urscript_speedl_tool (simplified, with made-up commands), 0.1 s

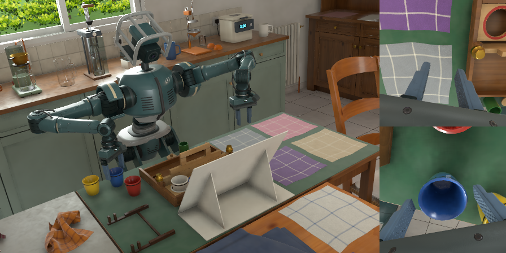R -398 834 1465, 0 100 0, -43 0 -90, 91. L 178 711 1604, 0 100 0, -94 0 -34, 39. Base. Camera 901, -4 41 91, 100 9 0

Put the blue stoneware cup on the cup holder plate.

right: speedl(in_tool([0.000, 0.000, 0.000, 0.00, 0.00, 0.00]), a=5)
right: rq_move(43)
left: speedl(in_tool([0.000, 0.000, 0.000, 0.00, 0.00, 0.00]), a=5)
left: rq_move(164)
set_base([0.000, 0.000, 0.00])
